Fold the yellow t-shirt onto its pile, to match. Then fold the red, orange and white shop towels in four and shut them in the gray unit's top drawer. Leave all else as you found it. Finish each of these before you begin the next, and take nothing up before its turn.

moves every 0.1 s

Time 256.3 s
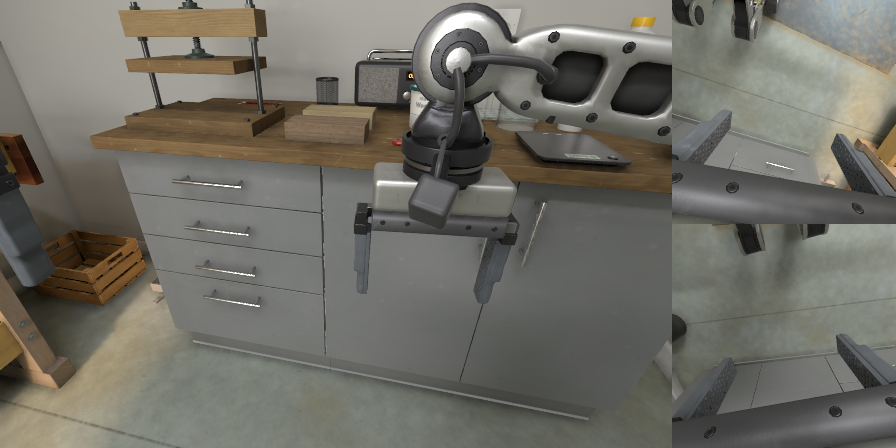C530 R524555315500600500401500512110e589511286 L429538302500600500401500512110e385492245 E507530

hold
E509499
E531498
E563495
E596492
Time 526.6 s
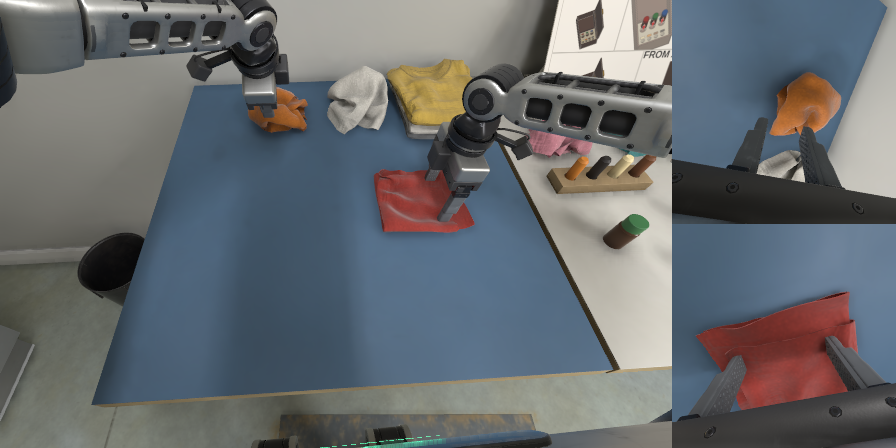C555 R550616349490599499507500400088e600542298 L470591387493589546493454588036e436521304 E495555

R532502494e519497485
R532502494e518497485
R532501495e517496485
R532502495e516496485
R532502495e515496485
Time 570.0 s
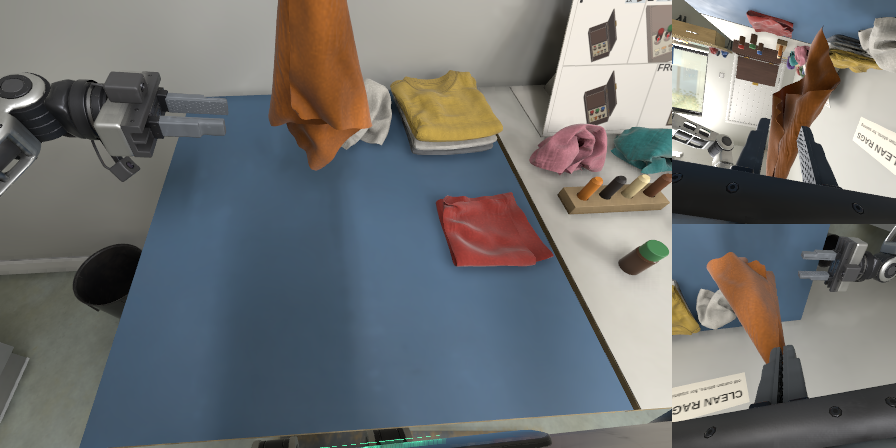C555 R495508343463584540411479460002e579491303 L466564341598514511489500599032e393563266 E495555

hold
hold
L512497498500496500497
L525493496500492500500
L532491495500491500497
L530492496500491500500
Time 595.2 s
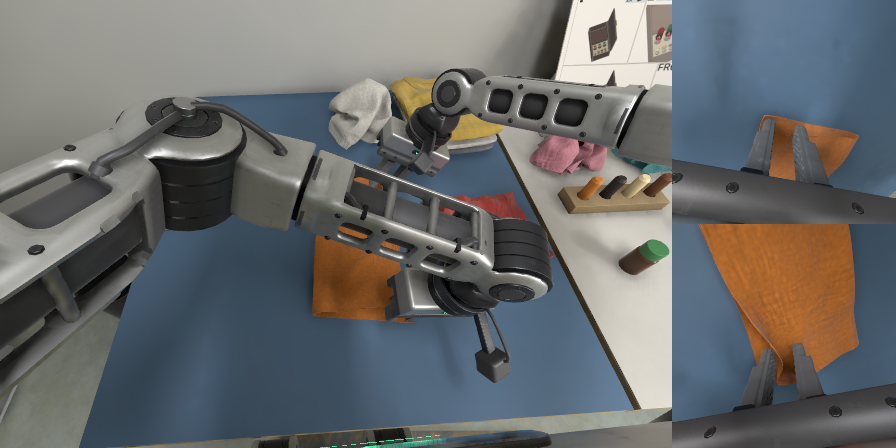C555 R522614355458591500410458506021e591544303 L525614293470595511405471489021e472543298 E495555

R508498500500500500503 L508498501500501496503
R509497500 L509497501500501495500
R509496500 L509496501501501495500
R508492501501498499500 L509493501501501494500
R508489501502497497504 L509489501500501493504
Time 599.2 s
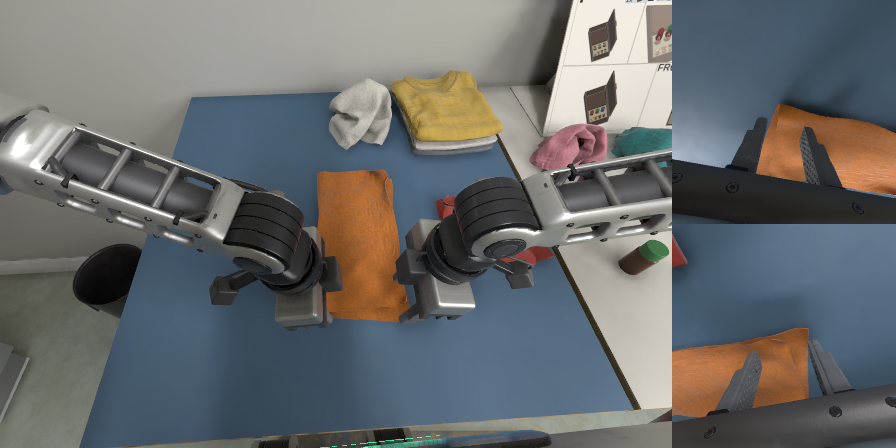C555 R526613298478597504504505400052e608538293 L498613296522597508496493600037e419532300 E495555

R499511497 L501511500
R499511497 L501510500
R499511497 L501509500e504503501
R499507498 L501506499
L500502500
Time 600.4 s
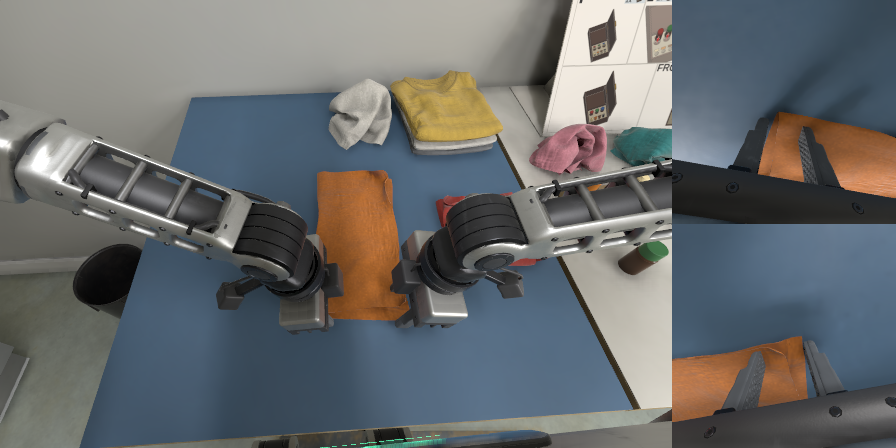C555 R525617297478597504504505400038e606541293 L498617297522597507496494600029e420534300 E495555

R500502505 L500501505
R500502505500500500494 L500501504501500500495
R500502506 L500501504
R501502505501500500493 L500501503500500500495
R501502505 L500501504
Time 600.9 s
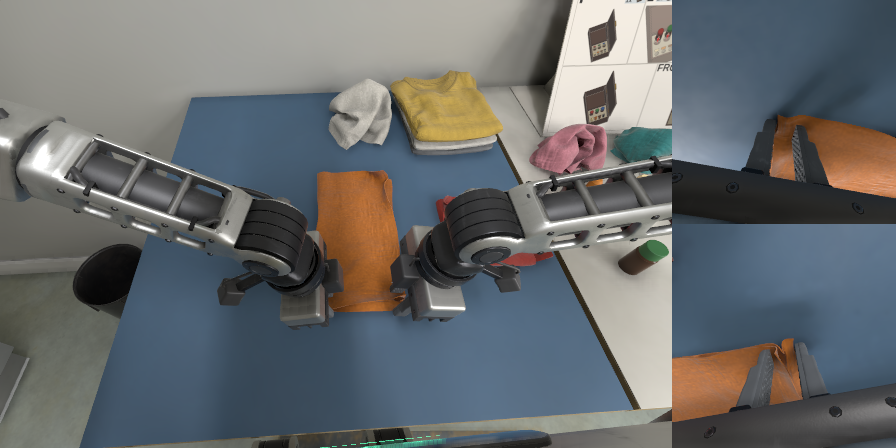C555 R525617299477597504504505400025e606541294 L498617298522597507496493600020e420534300 E495555

R501501505500500500494 L500501503500500500495
R500501506 L500501504
R500501505500500500494 L499501503500500500496
R500501505 L499501503
R501501504500501500494 L499501503500500500496
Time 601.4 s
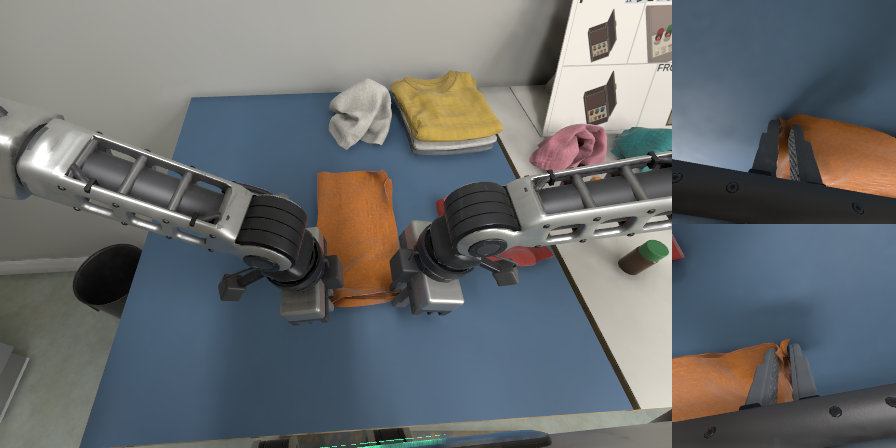C555 R525617301477597504505505400008e606540294 L498617300523597508496493600008e420534300 E495555

R501502504 L499501503
R501502503 L499501502
R501502502500500500503
L500501501
hold
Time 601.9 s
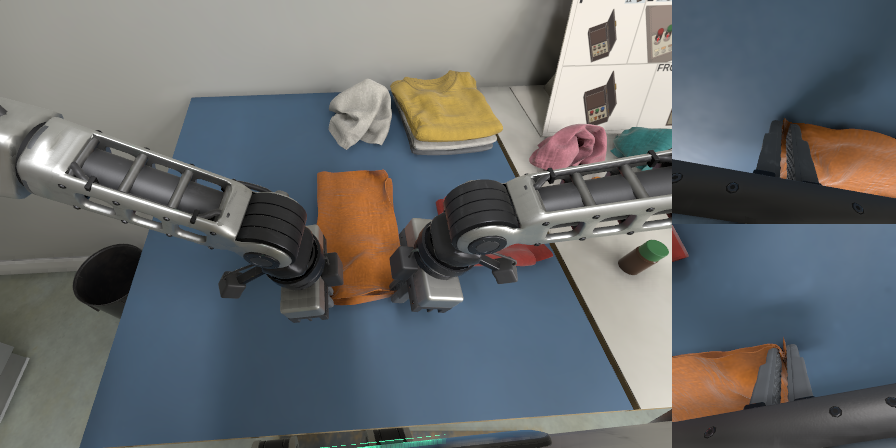C555 R525617302477597504504505400008e606540294 L498617300523597508496493600008e420534300 E495555

R501502501500500499495 L500501500500500501495
hold
hold
R501502501 L499502500
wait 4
R501492503 L499492502
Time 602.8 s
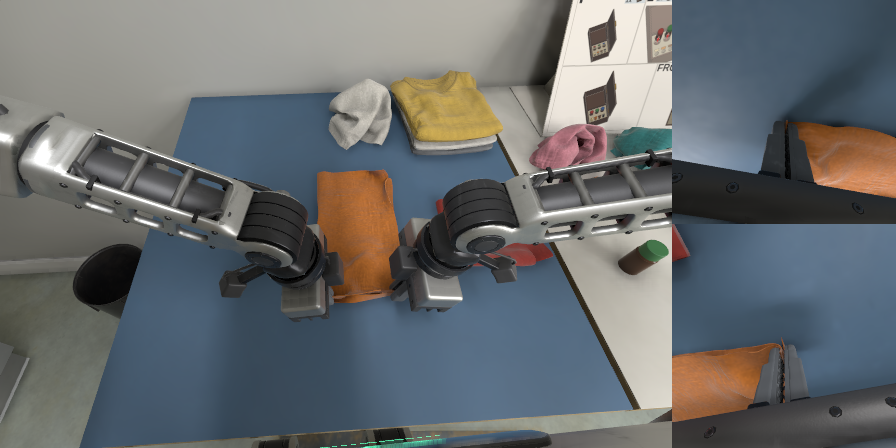C555 R525617302477597504504505400004e606540294 L499617301522597508496493600002e421534300 E495555

R501482505 L499482504
R500476505 L500476505
R500478504 L500478504
R500486503 L500487502
L500495501
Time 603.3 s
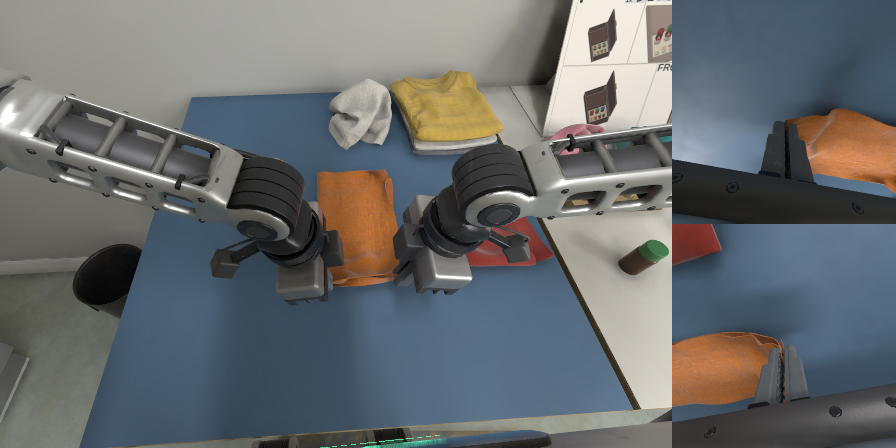C555 R525607304478597504504505400004e607535294 L498607302522597508496493600002e419528300 E495555

hold
hold
R500491509 L500492509
R500482518e500486503 L499483519499500500500
R500478522499501500500 L499478524
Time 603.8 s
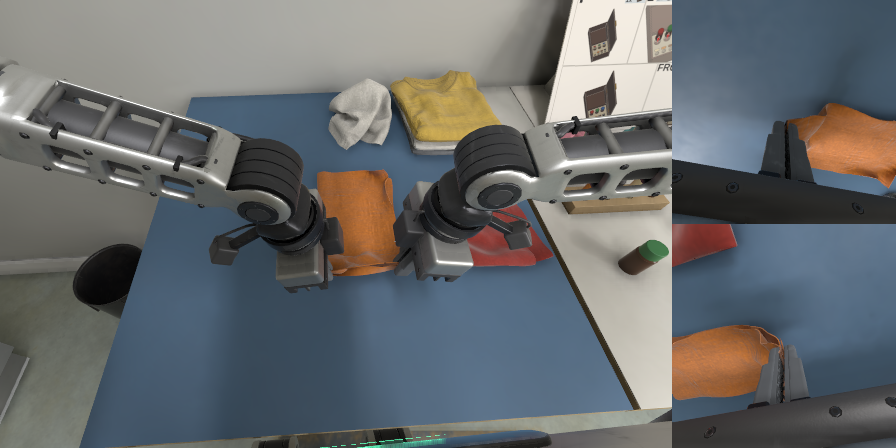C555 R525604308477597504504505400004e607533295 L498604306522597507496493600002e418525300 E495555

R500479522 L499479524
R500482524499500500500 L500482525499500500500
R500486526 L500486528e503491501
R500488527499500500500 L500487530499500500500
R500489527499500500500 L499489530
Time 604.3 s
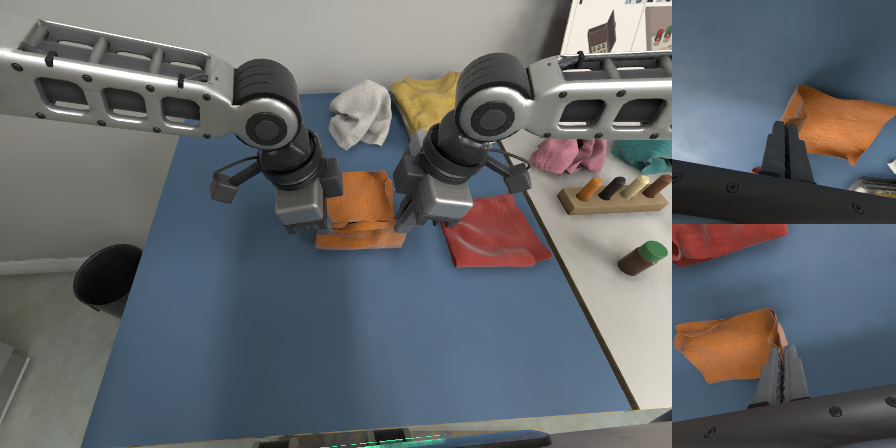C555 R525595321477597502504503400004e605528297 L498595320522597505496495600002e419521300 E495555

R500495527498501500500 L499496529499500500500
R500503526497501500500 L500504529499501500500
R500508526497501500500 L500508529
R500509526497501500500 L499509529500501500500
R500513525496501499500 L499513528499501500500
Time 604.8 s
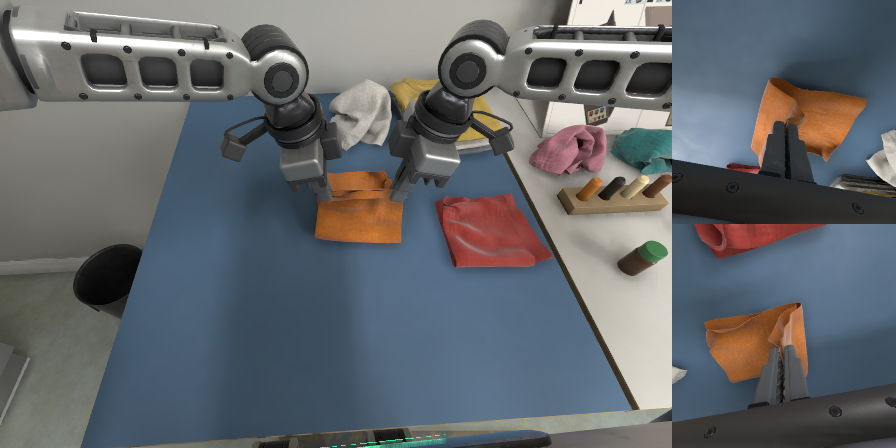C555 R525596335477597497502498400004e599530301 L498596336522597503498497600002e423525302 E495555

R500518524495500499500 L500518527
R501521524495500499500 L500520526499500500500
R501521524496500500500 L500520526
R500519522496501500500 L499520524
R500518521496500499500 L499519522499500500500
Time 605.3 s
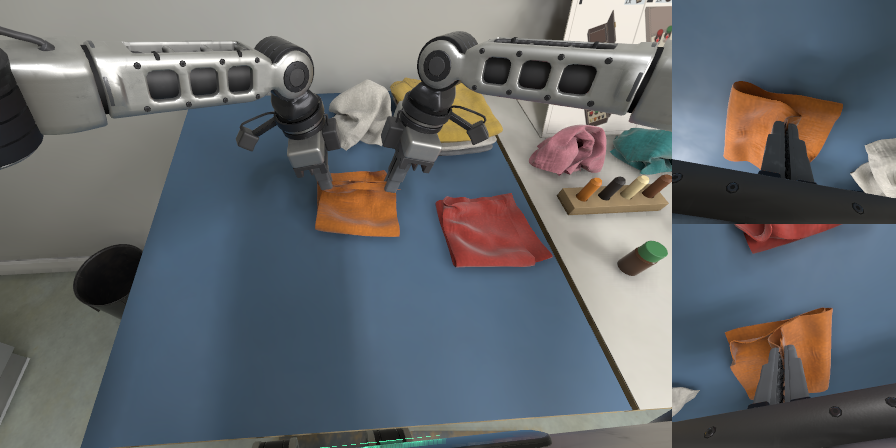C555 R525606348478597488502489401004e589536306 L498606349523597501498499600002e433534303 E495555

R500518520496500499500e476508509 L499518521
R500517518496500500500 L499517520e522511501
R500510512 L500510512500499500500
L500503505
R501500500
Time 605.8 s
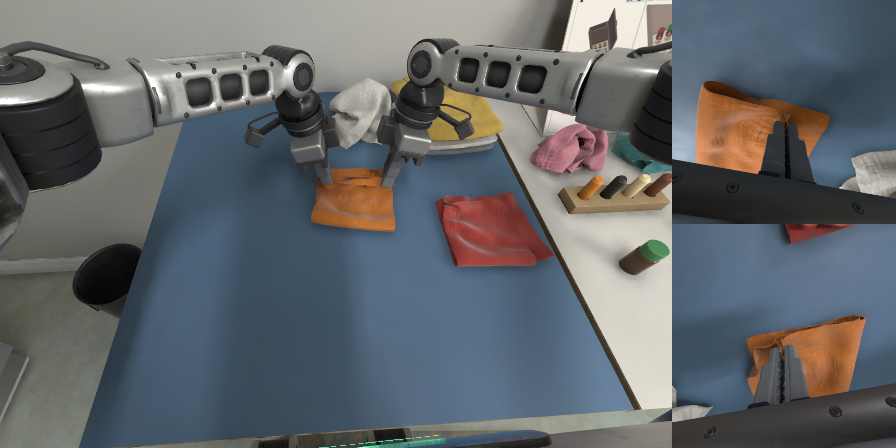C555 R525612355478596483502483401004e580539309 L498612357523597500498501600002e441538304 E495555

R501500500 L499500500
hold
R500501501 L499500501
R500502504 L499502506501500501500
R500504508 L499505510502500501500
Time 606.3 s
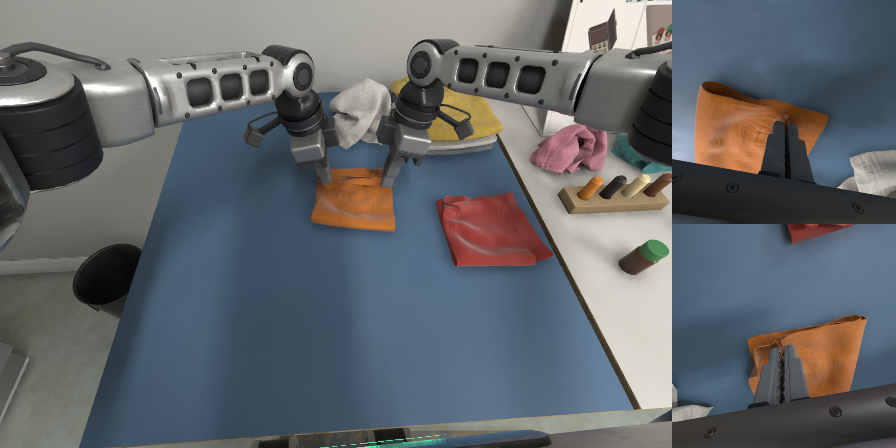C555 R525612356478596484502484401004e579539310 L498612358523597500498500600002e442538304 E495555

R501505511 L500506512502500500500
R500504511 L499505512502500500500
R501502507 L499503508
R501502503500500499500
L500500501
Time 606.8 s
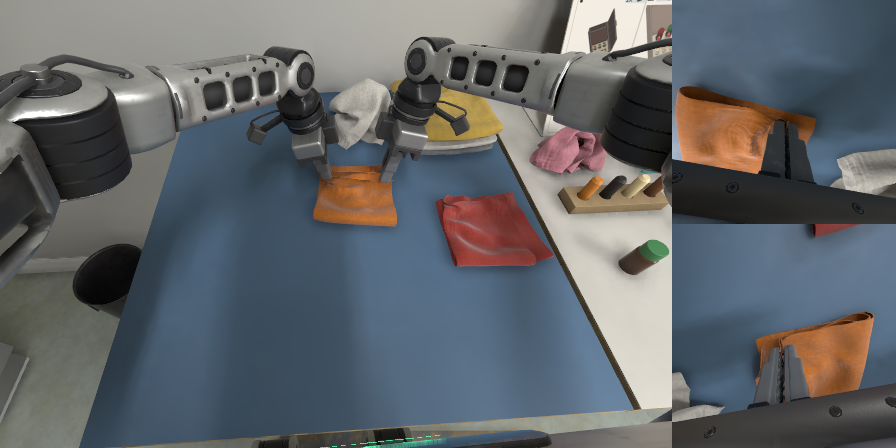C555 R525614360478596483502483401004e574541311 L497614363523597503498498600002e447540303 E495555

hold
hold
hold
R501501501501500500510 L499500502501500500510
R501501503501500500514 L499500503501500500516
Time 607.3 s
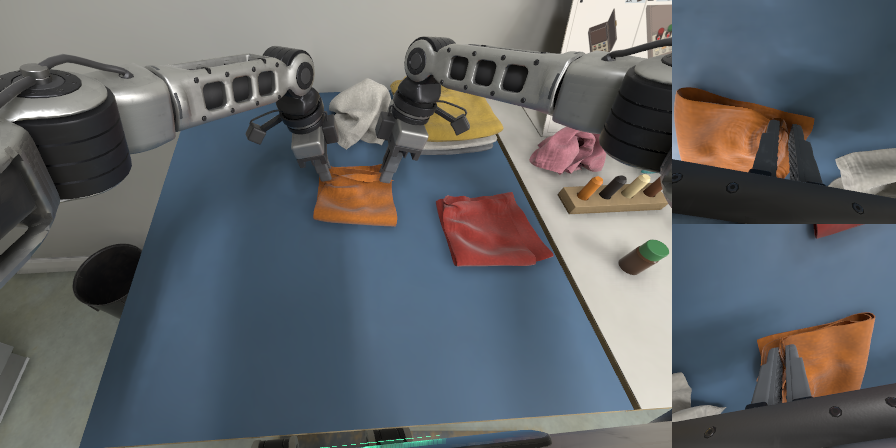C555 R525614360478596484502484401017e574541311 L497614363523597504498497600018e447540303 E495555

R500501504501500500500 L501500504501500500500
R498499504501500500506 L501500504501500500506
R499499504502500500500 L500499504502500500500
R499498505503500500500 L500498503503500500500
R499497506503500500500 L500497505503500501500
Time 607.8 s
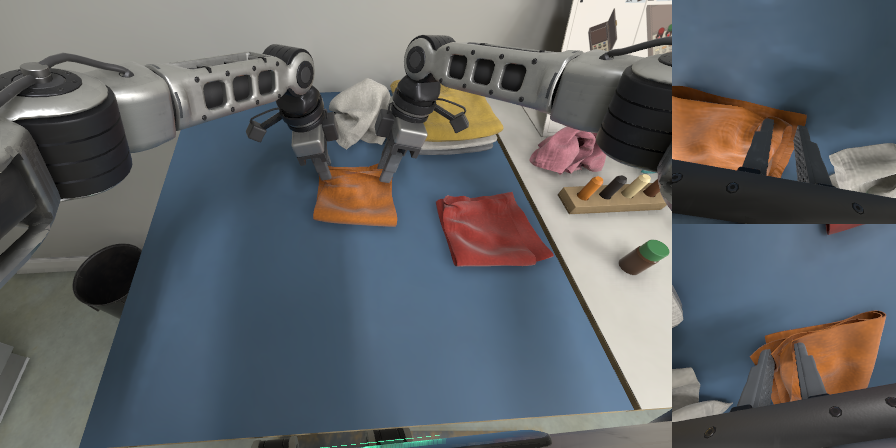C555 R525614362478597487502487401024e574541311 L497614365522597507498493600024e447540303 E495555

R499496508503500500500 L500497507503500501500
R500496509503500500500 L500497508503500500500
R500495509504500500504 L499495508504500500504
R499486509506500501500 L499485508506500500500
R500477508508500501503 L498476507508500501506
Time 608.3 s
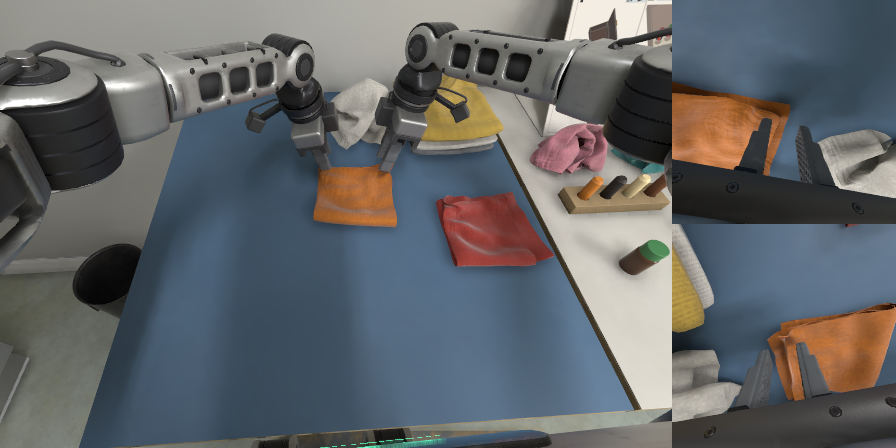C555 R524609367478597495502495400030e574539311 L497609369522596515498485599030e446538304 E495555

R501473503509500501500e521481497 L493473500507500501500e473476502
R501474496508500501500 L488475492505500500500
R502475491507500500500 L485475489503500500500
R501477491506500500500 L487477489503500500500
R501486494 L493486493
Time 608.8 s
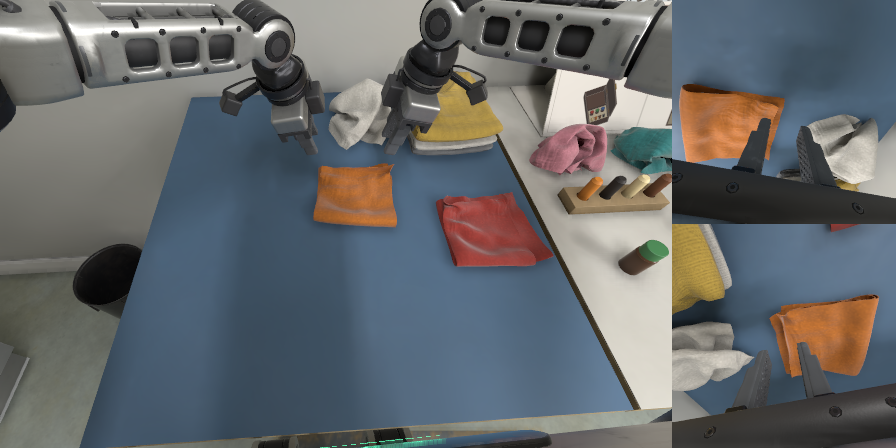C555 R525596364477597508502509400030e586530309 L491596365521595524498476597030e431527304 E495555

R500495498501500501503 L498496498500500500503
hold
L500500500
hold
hold
R500501500
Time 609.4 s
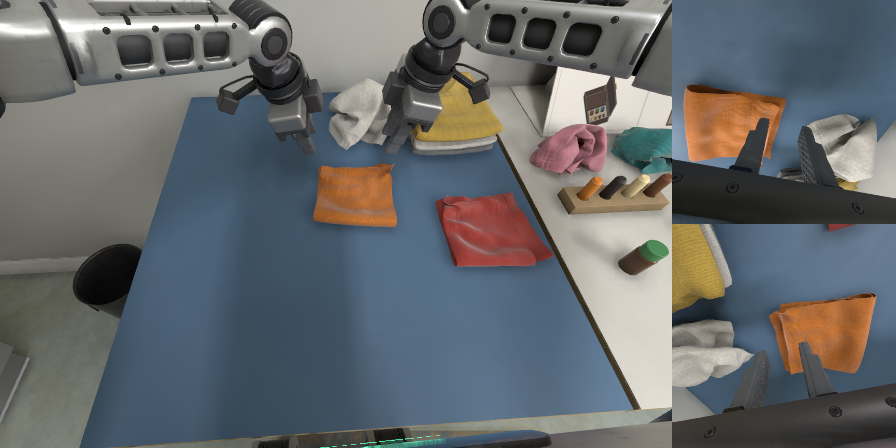C555 R525595364476597509502509400033e587530308 L491596365521595523498477597033e429526303 E495555

hold
hold
R494503488500501497503 L489499498502501499500
R489506475499502495506 L478497496503502498500
R486507469499502494500 L471495494503502498500
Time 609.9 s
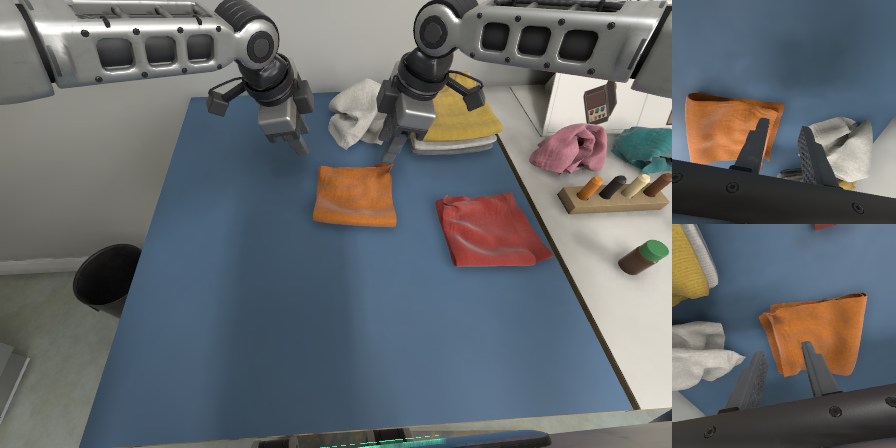C555 R523597359480598508501509400039e587529308 L486595364522594525499475597033e424526302 E495555

R487507470500502495503e497495502 L473495494503502498500e470493490
R487508470499502495500 L474496494503502499500
R487509470499502495500 L475497494502502499500
R487514474500502495500 L484498496
R489520479500502495500 L494500499
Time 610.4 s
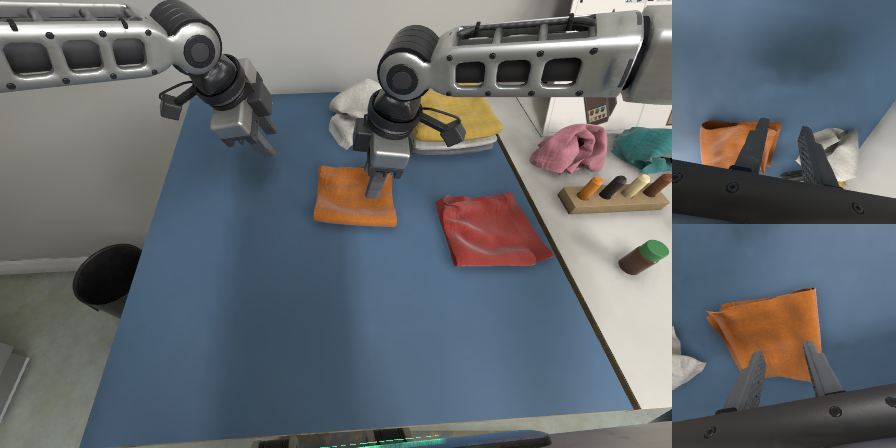C555 R516602344490599509498508400042e585528309 L474593362525592528501470596033e411523296 E495555

R490523482500503495500
R491523483500503495503 L500501500500500500500
R494518489
R498513496500500499500
R501511501 L501500500
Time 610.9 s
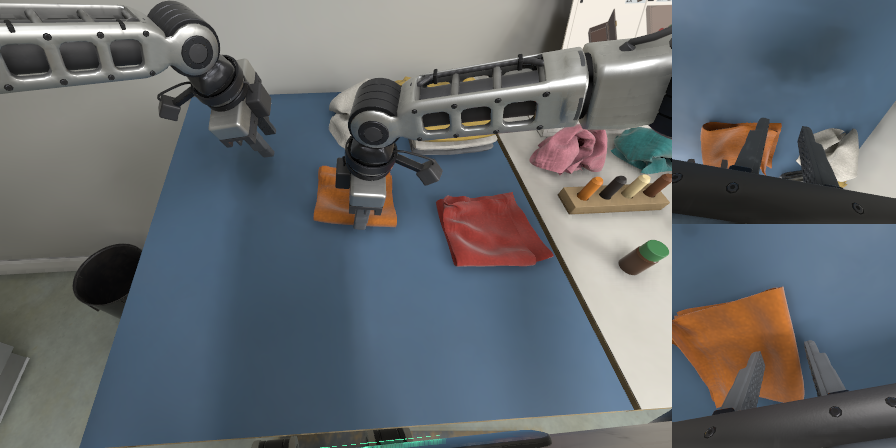C555 R512612337497600509495509401045e579533311 L473593361526592528501470596033e411524296 E495555

R500511500
R500511500
R500510500
hold
R500502500
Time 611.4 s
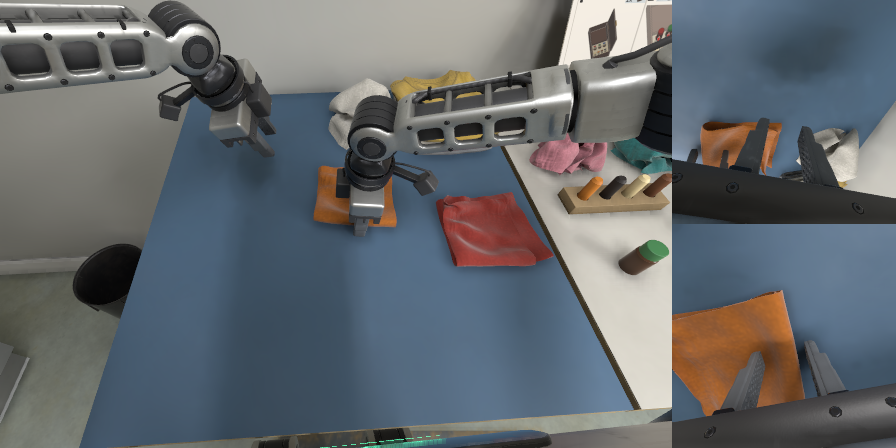C555 R512617337497600509495509401045e578536311 L473593361526592528501470596033e411524296 E495555

hold
hold
R500501500
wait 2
R500501501
R500501502500500500493e498498501
R500501503e498498501
R500501505500500500493e497500501
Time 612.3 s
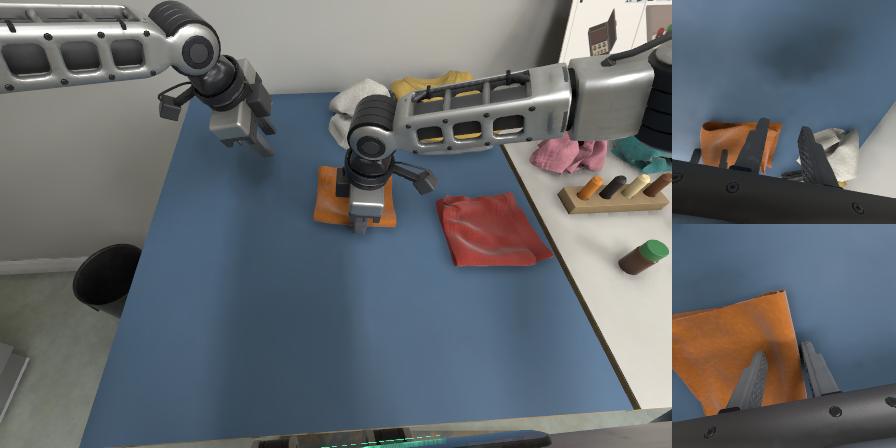C555 R512617338497600508495508400038e577535311 L473593361526592528501470596033e411524296 E495555

R500501505e497500501
R500501504500500500493
R501501504
R501501504500500500493
R500501503
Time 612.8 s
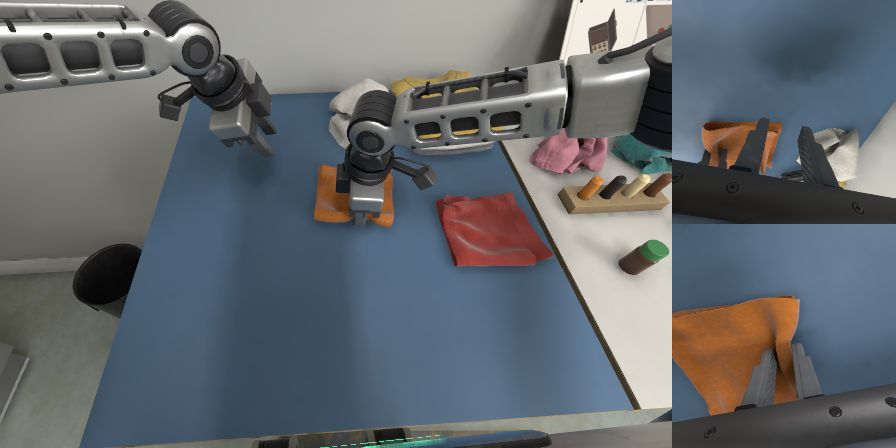C555 R512617340497600509495508400019e576535311 L474593361526592528501470596033e411524296 E495555

R500501503500500500494
R500501504
R500501504500500500495
R500501503
R500502502
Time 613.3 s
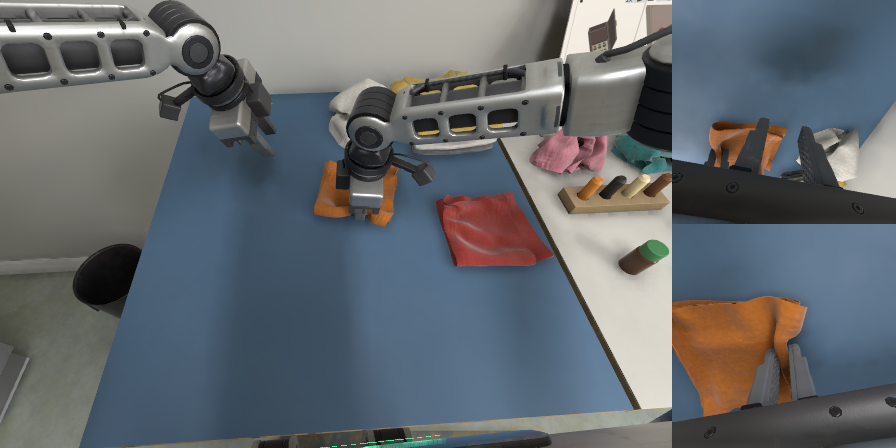C555 R512617342497600509495508400012e576535311 L473593361526592528501470596033e411524296 E495555

hold
R500501501500500500496
R501501501500500500490
hold
R500502501500500500495
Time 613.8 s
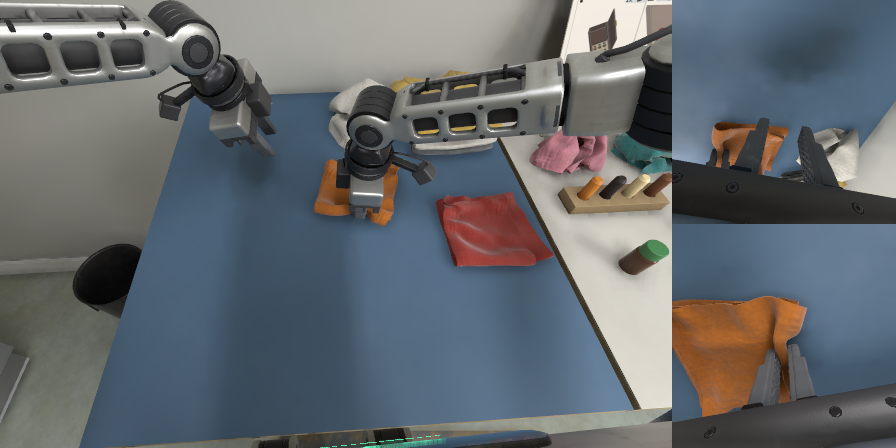C555 R512617342497600509495509400011e576535311 L473593361526592528501470596033e411524296 E495555

R500502500500500500495
R500502500500500500494
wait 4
R500492501
R500482503
R500476504
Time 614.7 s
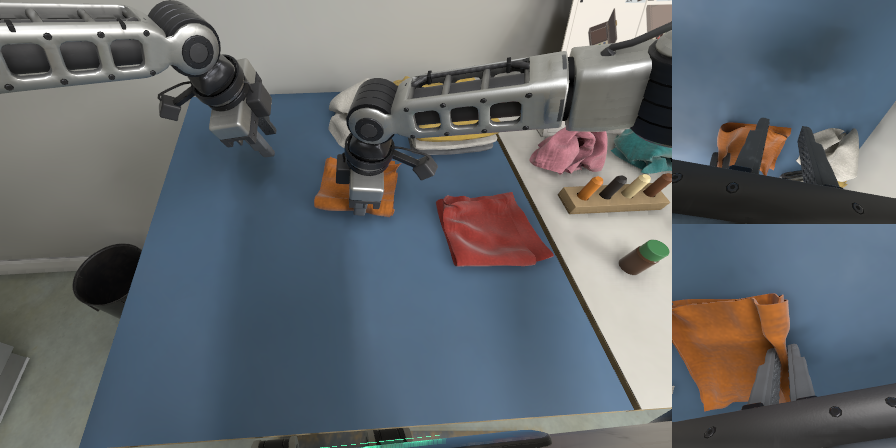C555 R512614343497600509495509400010e576534311 L473593361526592528501470596033e411524296 E495555

R500476503
R502477504501500500500
R503477506502499500500
R504477506502498500500
R504477505502498501500e506485499
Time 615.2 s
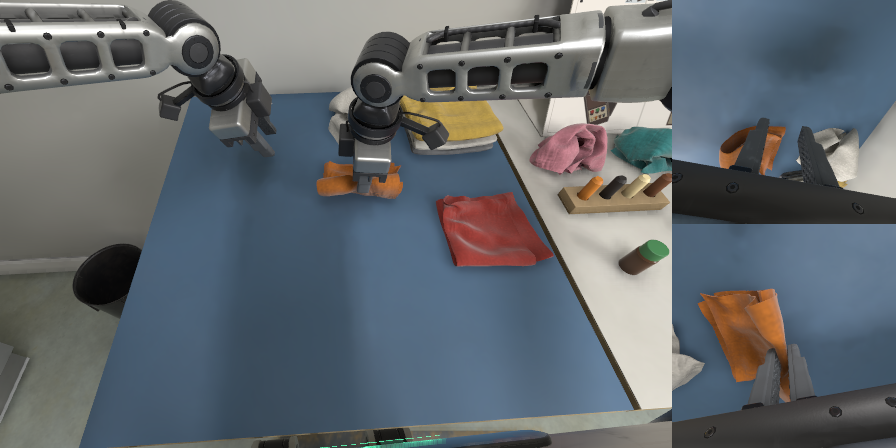C555 R513601345497599511497511401010e579528311 L473593361526592528501470596033e411524296 E495555

R504477506502499501500
R505478506502499500500
R506478504
R507478503501498499500
R507479502500498499500
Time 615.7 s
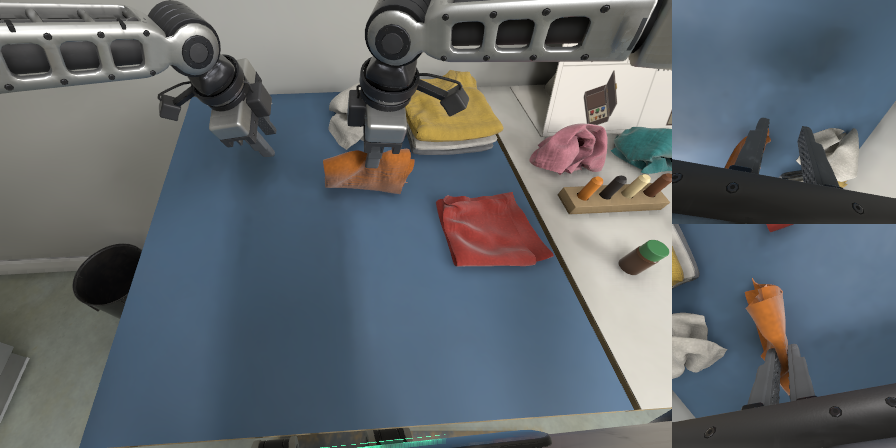C555 R516589348496599514499514401010e583521310 L473593361526592528501470596033e411524296 E495555

R507479503
R508479503500499499500
R507480502500498499500
R504488501
hold
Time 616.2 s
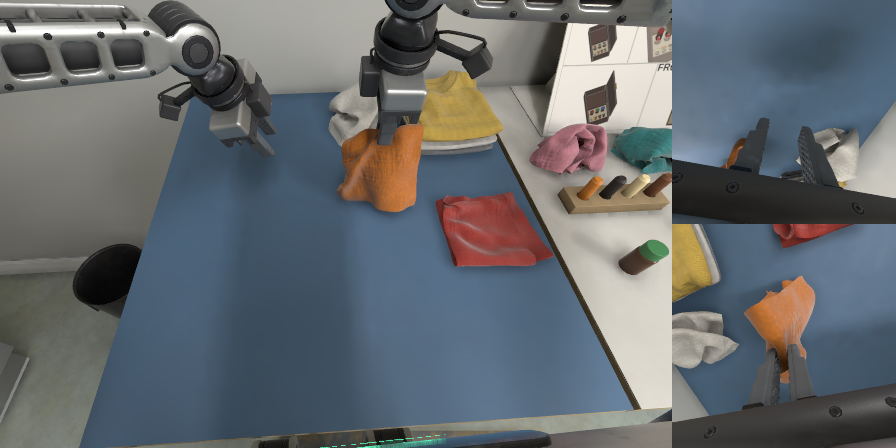C555 R520579349497599514502514401010e585517309 L473593361526592528501470596033e411524296 E495555

hold
R500500500
hold
hold
hold
